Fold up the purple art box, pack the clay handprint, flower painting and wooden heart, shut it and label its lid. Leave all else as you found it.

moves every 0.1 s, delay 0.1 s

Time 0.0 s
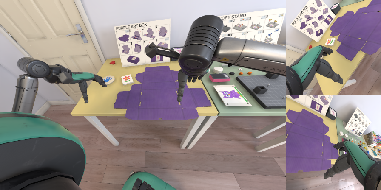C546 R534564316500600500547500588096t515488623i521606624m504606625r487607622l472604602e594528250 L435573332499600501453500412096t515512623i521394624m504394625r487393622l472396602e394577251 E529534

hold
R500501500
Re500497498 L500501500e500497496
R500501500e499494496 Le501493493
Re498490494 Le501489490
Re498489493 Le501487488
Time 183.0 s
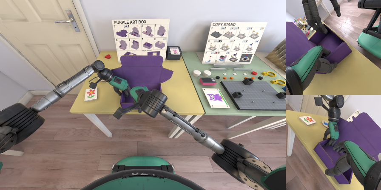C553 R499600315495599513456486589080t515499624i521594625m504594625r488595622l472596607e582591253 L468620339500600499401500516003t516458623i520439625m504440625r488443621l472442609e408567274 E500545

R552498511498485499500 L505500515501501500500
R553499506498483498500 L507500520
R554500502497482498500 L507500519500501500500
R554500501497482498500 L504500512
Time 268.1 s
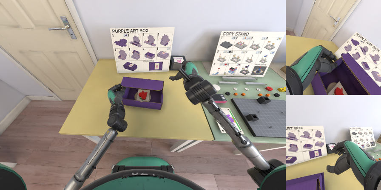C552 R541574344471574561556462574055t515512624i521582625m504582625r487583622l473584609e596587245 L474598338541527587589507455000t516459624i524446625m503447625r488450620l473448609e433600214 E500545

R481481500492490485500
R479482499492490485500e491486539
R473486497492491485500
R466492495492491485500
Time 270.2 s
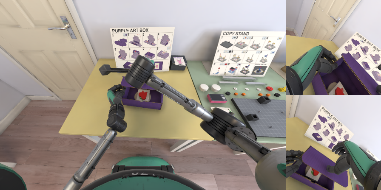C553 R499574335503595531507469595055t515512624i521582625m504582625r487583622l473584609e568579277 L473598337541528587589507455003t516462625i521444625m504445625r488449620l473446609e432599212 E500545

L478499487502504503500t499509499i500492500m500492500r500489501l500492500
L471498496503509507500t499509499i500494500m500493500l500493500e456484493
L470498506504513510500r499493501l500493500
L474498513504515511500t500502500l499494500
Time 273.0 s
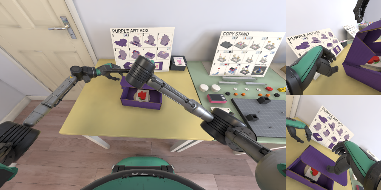C553 R499575335502595531506469595055t515512624i521582625m504582625r487583622l473584609e568579277 L463602366559580511438554443020t515471624i521436625m504436625r487435621l472433609e407573269 E500545

L511504511505515512500
Rt500499501 L511504511505515512500
L512503511504515512500
L513505510504515512500
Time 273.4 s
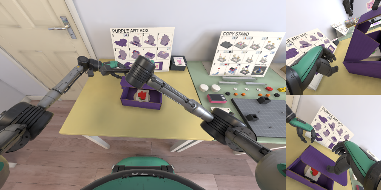C553 R499575335502595531506469595055t515512624i521582625m504582625r487583622l473584609e568579277 L467604370546589505419544462020t515471624i521436625m504436625r487435621l472433609e417565281 E500545

L521509504504515512500
L530514498504515512500
L535517494504515512500
L535518493504515511500
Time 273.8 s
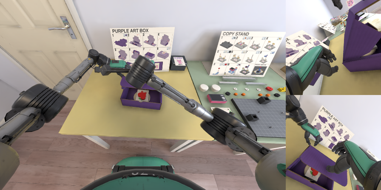C553 R499575335502595531506469595055t515512625i521582625m504582625r487583622l473584609e568579277 L476609371531595501406531484020t515471624i521436625m504436625r487435621l472433609e431559290 E500545

Rt500500499 L527515489503510508500
L517511486502505505500
Rt499500499 L506507489
L501502495500501500500
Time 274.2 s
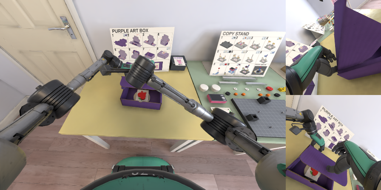C553 R499575335502595531506469595055t515512624i521582625m504582625r487583622l473584609e568579277 L486615366521598501402521497020t515471624i521436625m504436625r487435621l472433609e433561289 E500545

hold
hold
R500509498500504500500 Lt500500501
R499519497500508500500
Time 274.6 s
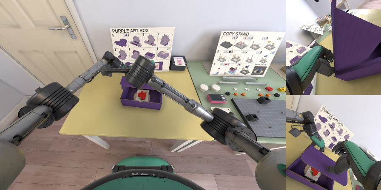C553 R499575335502595531507469595055t515512624i521582625m504582625r487583622l473584609e568579277 L486615366521598500402521498020t515471624i521436625m504436625r487435621l472433609e433560289 E500545

R498525499500507500500
R499524502500504500500t501499501 Lt501499500
R500524503
R501524505t502499501
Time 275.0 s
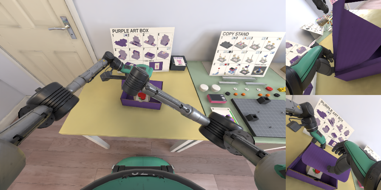C552 R499584335505595530515469594056t514511624i521582625m504582625r487583622l473584609e567582274 L486615366521598500402521498020t515471625i521436625m504436625r487435621l472433609e434560290 E500545

R501525507
R502522508t502501500e506502496
R502515506t503503500
R501506504t502505500
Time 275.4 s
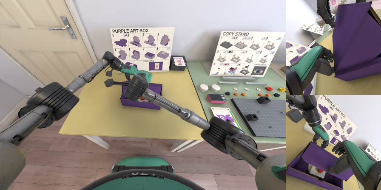C552 R499593337505595530515470594059t515508625i521582625m504582625r487583622l473584609e569584272 L486615366521598500402521498020t515471625i521436625m504436625r487435621l472433609e434560290 E500545

Rt502506500
hold
R500501501t502506500
R497506498501499500500t501506500
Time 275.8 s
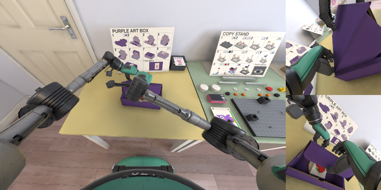C552 R499594338505595530515469594058t515509624i521582625m504582625r487583622l473584609e569584272 L486615366521598500402521498020t515471625i521436625m504436625r487435621l472433609e434560290 E500545

R494511495501498500500t501507500 Lt501500499
R494514493t501506500
R496515490500499500500
R497516487i500498500 Lt502500500
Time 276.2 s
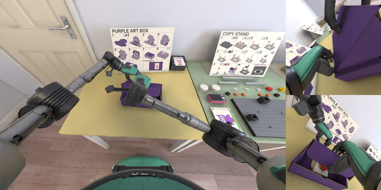C552 R497599335505595532513468594058t515512624i521584625m503585625r487583622l473584609e569586269 L486615366521598500402521498020t515471624i521436625m504436625r487435621l472433609e433560290 E500545

R498515487t501504500i500498500m501499500r500498500l500499500
R498509491t500507500i500495500m501496500r500496500l500496500
Rt499508499i500494500
R499501498m500493499r500499500 Lt499500500
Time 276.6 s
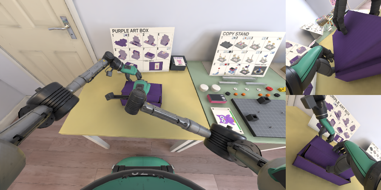C553 R497602331505595532513468594060t516511625i521585625m504587625r487582622l473581609e570587267 L486615366521598500402521498020t516471624i521436625m504436625r487435621l472433609e433561290 E500545

hold
Ri500494500
R500502498t499505500i500495500m500495500 L500496501t499504500i500496500m500496500r500496500l500497500
R502503491t500502500i500498500m500498500 L496478505t499508500i500492500m500492500r500492500l500492500
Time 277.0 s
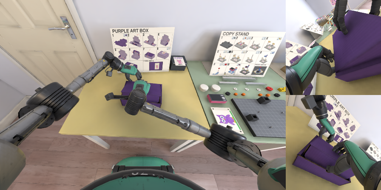C553 R497602331505595532513468594059t515512624i521585625m504587625r487582622l473580609e570587267 L486615366521598500402521498021t515471624i521435625m504435625r487434621l472432609e433560290 E500545

R503504484t500499500i500501500m500501500r500501500l500501500 L490460509
R503507482t500498500i500502500m500502500r500502500l500502500 L476458507
R501512483t500497500i500502500m500502500r500503500l500503500e505503494 L462468503
R499515487t500496500i500502500m500502500r500503500l500503500 L452475501
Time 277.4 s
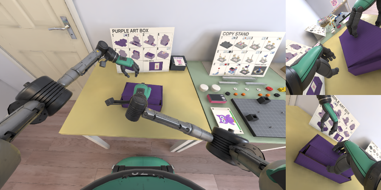C552 R498605325505595532513468594064t515511624i521589625m504591625r487585622l473582609e572589264 L477600369521598501402521498035t514478624i521428625m504428625r487427621l472425609e427555291 E500545

R499515492t500496500i500502500m500502500r500503500l500503500 L453479501
R499510495i500502500l500503500 L470487501
L489495500
hold
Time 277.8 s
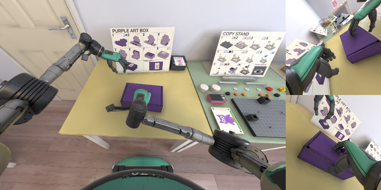C553 R497609323505595532513468594072t515507624i521592625m503595625r487587622l473586609e573589262 L464594369522598501402522498036t514478624i521428625m504428625r487427621l472425609e421552290 E500545

hold
Ri499498500m500496500
Rm500496501
R500501500m500495501
R500503500i500498501
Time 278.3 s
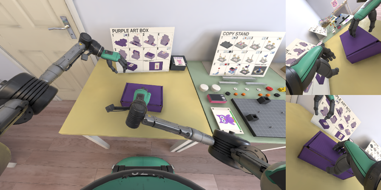C553 R497609323505595532513468594072t515507624i520592625m503595625r487587622l473586609e573589262 L464594369521598500402521498036t514478624i521428625m504428625r487427621l472425609e421552290 E500545

Rm501494500
R500503499
hold
R500503499i501499499m500494500
